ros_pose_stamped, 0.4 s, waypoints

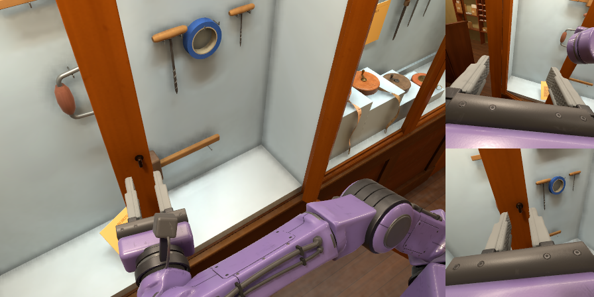R 607 -111 1483, 48 -88 0, -88 -48 0, 31. L 491 262 1462, 88 -48 -7, -48 -87 -6, 94. Camera 416 207 1947, 14 -66 -74, -98 -21 0
right_pose: {position: {x: 0.6067, y: -0.1113, z: 1.4831}, orientation: {x: 0.608, y: -0.359, z: 0.609, w: 0.361}}
right_gripper: {position: 0.0313}
left_pose: {position: {x: 0.4911, y: 0.2619, z: 1.4621}, orientation: {x: 0.703, y: -0.201, z: 0.665, w: 0.150}}
left_gripper: {position: 0.0940}

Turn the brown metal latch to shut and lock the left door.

right_pose: {position: {x: 0.6268, y: -0.1472, z: 1.4833}, orientation: {x: 0.609, y: -0.357, z: 0.611, w: 0.358}}
right_gripper: {position: 0.0246}
left_pose: {position: {x: 0.4910, y: 0.2618, z: 1.4621}, orientation: {x: 0.703, y: -0.201, z: 0.665, w: 0.150}}
